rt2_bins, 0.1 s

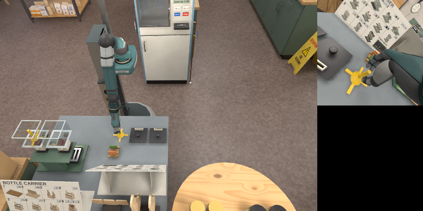R 68 -537 843, 0 0 -100, -2 -100 0, 29, tips 15 25 125, 24 69 125, 6 68 125. Base. Camera 437 -1352 2067, -6 64 -76, 100 3 -5

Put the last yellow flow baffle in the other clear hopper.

0 128 128 128 128 128 128 197 128 133 128 128 125 128 128 124 128 128 128 128
